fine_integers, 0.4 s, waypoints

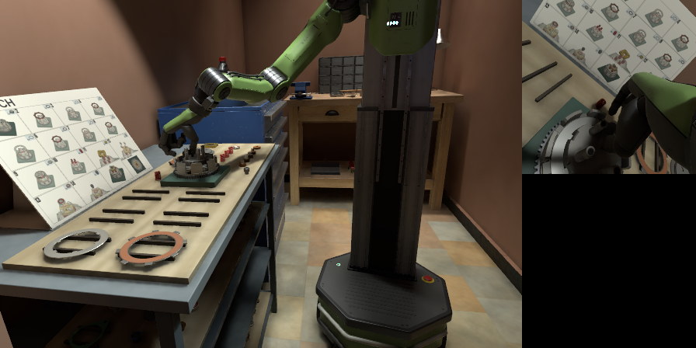R 509 -546 895, -1 -6 -100, 29 -95 5, 7, tips 17 31 106, 18 62 108, 7 43 70, -10 41 61. Base. Camera 1240 -11 1121, -88 -36 -31, -36 93 -5
50878,-54641,89460,30521,4592,-220,702,1719,3055,10643,1799,6169,10805,679,4346,6961,-985,4064,6110,0,0,0

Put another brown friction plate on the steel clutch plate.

50891,-54613,94397,30765,3049,-166,697,1715,3068,10647,1799,6268,10804,654,4333,7435,-985,4063,6482,-1,0,-1
